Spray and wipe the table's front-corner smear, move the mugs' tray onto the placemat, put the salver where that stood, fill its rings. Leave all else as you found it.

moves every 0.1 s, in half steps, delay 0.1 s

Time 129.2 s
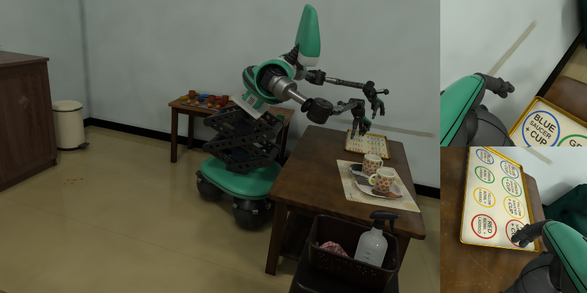C522 R700649683503600498579499561088t515495624i523599626m507599625r490540566l479539559e620599611 L763641762515598489421505439096t515512623i524394624m507394626r490460567l478461560e670596808

R459496466501534502500m500497500 L468500435507534504500e502494499
R464496469501530502500t500501499i500497500m500497500 L470498435505534503500
R471498477501524502500t500503500 L468500433505534505500
R481500485500516502500t500512502i500495501m500494500r500501498l500501499 L468502433507534506500
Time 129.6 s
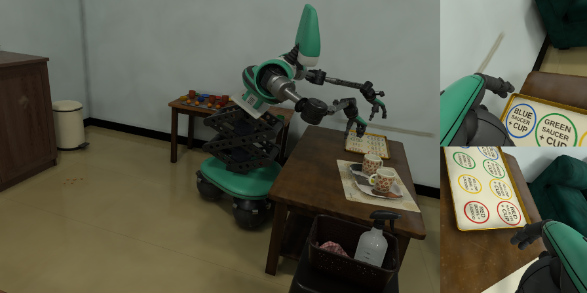C522 R693648676501600500590499543083t515497624i523594626m507595625r490540566l479539559e611598604 L757641750510599491409506459096t515512623i524394624m507394626r490460567l478461560e670595808

R493500494500506502500t500504501i500499500m500498500r500500499l500501500 L468500433507534504500
Rt500509500i500496500m500496499r500500498l500500499 L468500433507534504500
Rt500495499i500502499m500503500r500500501l500500501 L468500433505534503500
L468498433505534505500e513498480
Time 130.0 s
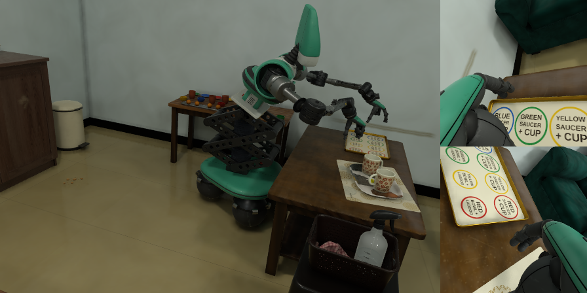C522 R690649674500600500593500537071t515505626i523591626m506591625r490540565l479540559e609599603 L749642736505600495401504484096t515512623i524394624m507394626r490460567l478461560e672597804

Rl500500501 L468498433507532506500e515496479
L472498442505528503500
L476500455503524503500
L486498472504516501500
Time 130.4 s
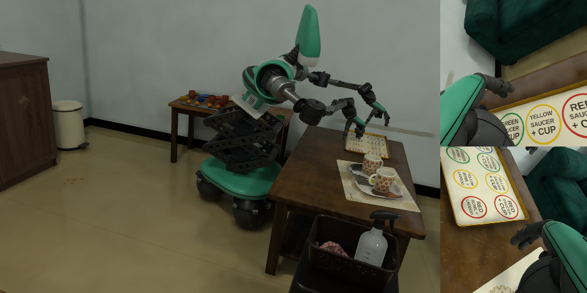C522 R691649674500600500593500537079t515500625i523593625m507594626r490540566l478539559e610599603 L742642721501600500401501511096t515512623i524394624m507394626r490460567l478461560e675597800

L494498488502506500500
L499500498
hold
hold
hold
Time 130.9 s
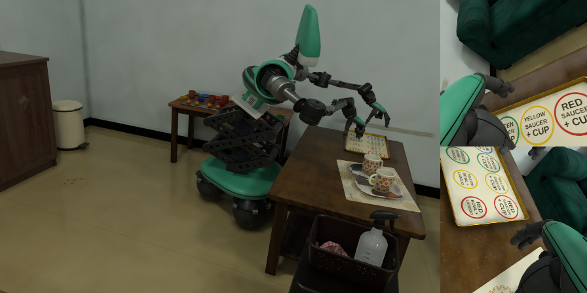C522 R691649674500600500593500537079t515500625i523593625m507594626r490540566l478539559e610599603 L741642718500600501401500516096t515512623i524394624m507394626r490460567l478461560e676597798

hold
L500500502
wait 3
B498500503
B492500512
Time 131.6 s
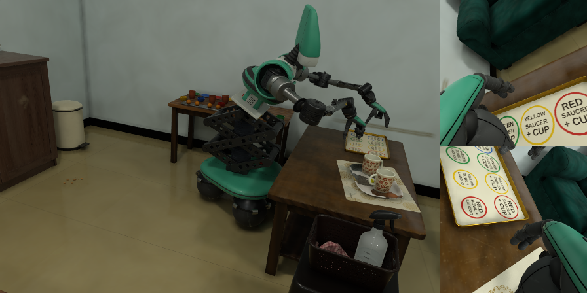C522 R691649674500600500593500537079t515500625i523593625m507594626r490540566l478539559e610599603 L741642718500600501401500515096t515512623i524394624m507394626r490460567l478461560e676597798

B485499525
B477499538
B471498548
B465498557
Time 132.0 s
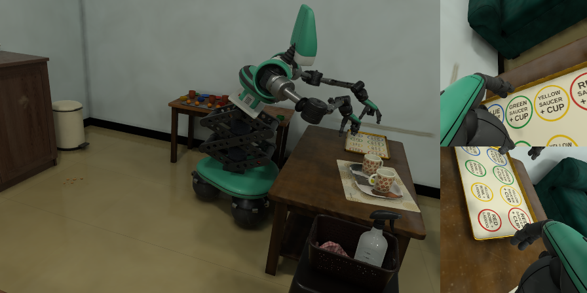C522 R688649689500600500589500545079t515500625i523593625m507594626r490540566l478539559e612599609 L734642737500600501400500507096t515512623i524394624m507394626r490460567l478461560e665597808

B461497565
B457496571
B455496575
B454496576
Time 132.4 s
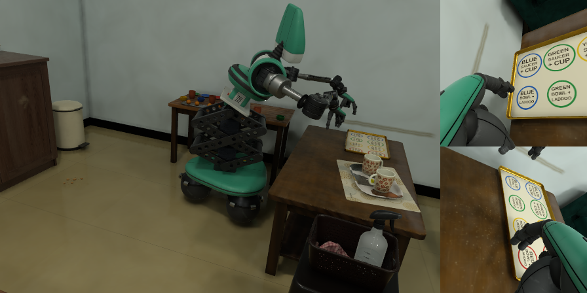C522 R676649720500600500578500562079t515500625i523593625m507594626r490540566l478539559e618599626 L711642777500600501401500486096t515512623i524394624m507394626r490460567l478461560e631597832

L498498500 B455496575
B456496573
B459497568
B464497561
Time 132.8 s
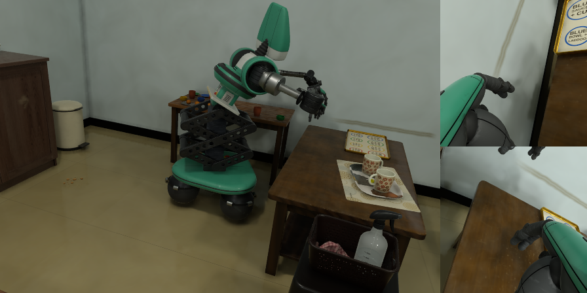C522 R655649752500600500562500578079t515500625i523593625m507594626r490540566l478539559e620599647 L677642815500600501407500464096t515512623i524394624m507394626r490460567l478461560e586597851

B469498552
B475498542
B482499530
B489500518
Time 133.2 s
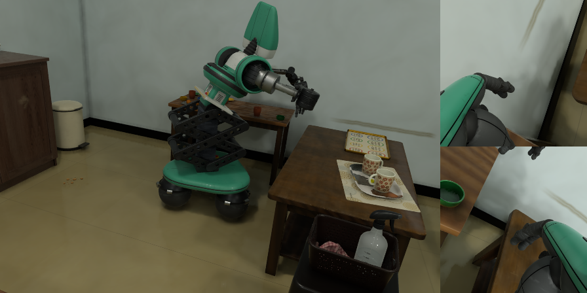C522 R638648769501600500550500587079t515500625i523593625m507594626r490540566l478539559e619599662 L650641835500600500413500451096t515512623i524394624m507394626r490460567l478461560e552597857

B496501508
B497505509
B493511519
B487518532
